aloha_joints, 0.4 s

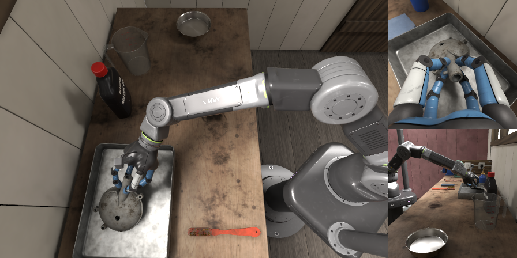R joints -17 47 28 72 -138 -47 -136, 484 535 88, -13 81 -57, 76 -29 -58, 19, tips 0 -17 145, 18 2 145, -2 18 146, -17 -1 145. Camera 290 432 696, 29 -24 -93, -68 -73 -2
[-0.292, 0.825, 0.490, 1.259, -2.417, -0.816, -2.382, 0.13, 0.000, -0.017, 0.145, 0.018, 0.002, 0.145, -0.002, 0.018, 0.146, -0.017, -0.001, 0.145]

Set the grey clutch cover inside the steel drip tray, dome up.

[-0.262, 0.873, 0.496, 1.288, -2.407, -0.806, -2.468, 0.03, -0.001, -0.009, 0.142, 0.000, 0.002, 0.136, 0.002, 0.003, 0.139, 0.003, 0.000, 0.133]
